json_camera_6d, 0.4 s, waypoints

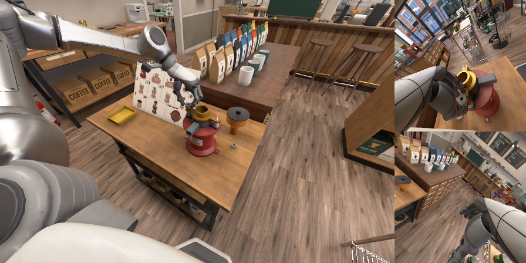R 500 17 127, 0 70 71, 42 -65 64, 104, tips 9 -10 133, 25 112 135, 7 113 135, -11 113 131. L -39 -114 575, 0 70 71, -98 -13 12, 24, tips 15 -31 134, 27 -71 135, 6 -71 135, -11 -46 60. Base. Head 25 45. Camera 547, 0 -70 -71
{"right": {"position": [0.500, 0.017, 0.127], "rotation": [-0.908, -0.299, 0.293, 0.418, -0.647, 0.638], "gripper": 0.104, "thumb": [0.009, -0.010, 0.133], "index": [0.025, 0.112, 0.135], "middle": [0.007, 0.113, 0.135], "ring": [-0.011, 0.113, 0.131]}, "left": {"position": [-0.039, -0.114, 0.575], "rotation": [-0.176, 0.703, -0.689, -0.984, -0.127, 0.122], "gripper": 0.024, "thumb": [0.015, -0.031, 0.134], "index": [0.027, -0.071, 0.135], "middle": [0.006, -0.071, 0.135], "ring": [-0.011, -0.046, 0.060]}, "base": [0.000, 0.000, 0.000], "head": [0.433, 0.791]}

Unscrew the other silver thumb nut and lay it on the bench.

{"right": {"position": [0.500, 0.017, 0.127], "rotation": [-0.908, -0.298, 0.293, 0.418, -0.647, 0.638], "gripper": 0.104, "thumb": [0.009, -0.010, 0.133], "index": [0.025, 0.112, 0.135], "middle": [0.007, 0.113, 0.135], "ring": [-0.011, 0.113, 0.131]}, "left": {"position": [-0.037, -0.116, 0.575], "rotation": [-0.891, 0.325, -0.317, -0.454, -0.638, 0.622], "gripper": 0.028, "thumb": [0.015, -0.028, 0.134], "index": [0.026, -0.073, 0.135], "middle": [0.006, -0.074, 0.135], "ring": [-0.011, -0.043, 0.070]}, "base": [0.000, 0.000, 0.000], "head": [0.433, 0.791]}
